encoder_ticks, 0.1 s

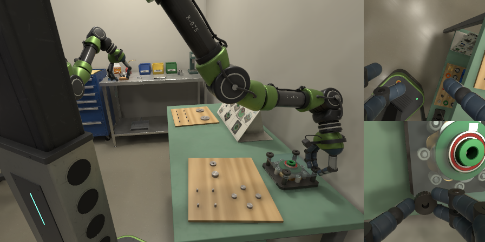R joints 56 27 55 -34 -83 -85, 350 -692 76, 10 5 -99, 83 55 11, 19, tips 0 -19 145, 12 17 146, -12 17 147. L joints 17 5 124 37 -97 127, 512 279 307, 18 3 -98, 66 -75 10, 57, tips 0 31 145, 12 -57 147, -12 -29 147. Torso joints 825. Base. Camera -345 -508 515, 82 40 -41, 42 -91 -3
2680,2353,2679,1665,1101,1086,19,0,-19,145,12,17,146,-12,17,147,2243,2102,3457,2474,947,3491,57,0,31,145,12,-57,147,-12,-29,147,825,0,0,2048

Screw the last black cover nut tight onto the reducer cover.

2688,2421,2568,1731,943,1414,4,0,-8,141,12,9,144,-12,9,144,2242,2102,3456,2473,947,3491,57,0,31,145,12,-57,147,-12,-30,147,825,0,0,2048
